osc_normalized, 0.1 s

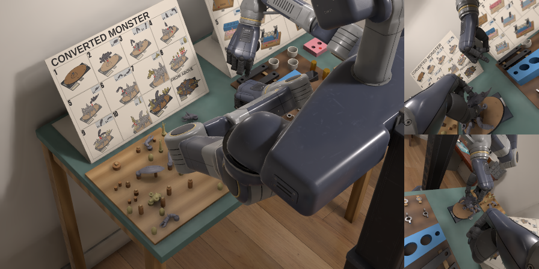R 532 -232 115, 0 0 -100, -50 87 0, 0, tips 21 44 81, 17 48 125, 6 43 74, -10 40 67, -23 38 60. L 432 -140 105, 20 5 -98, -98 -2 -20, 13, tips 15 -27 124, 16 -65 125, 7 -45 63, -10 -43 56, -22 -41 51. Base. Camera -402 787 1345, 50 -46 -73, -66 -75 1

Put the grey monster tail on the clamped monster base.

[0.000, 0.000, 0.000, 0.000, 0.000, 0.000, 1.00, 0.000, 0.000, 0.000, 0.000, 0.000, 0.000, 0.000, 0.000, 0.000, 0.000, 0.000, 0.000, 0.000, 0.000, 0.000, 0.008, -0.034, -0.077, 0.006, -0.012, 0.001, 1.00, 0.000, 0.000, 0.000, 0.000, 0.000, 0.000, 0.000, 0.000, 0.000, 0.000, 0.000, 0.000, 0.000, 0.000, 0.000, 0.000, 0.000, 0.000]
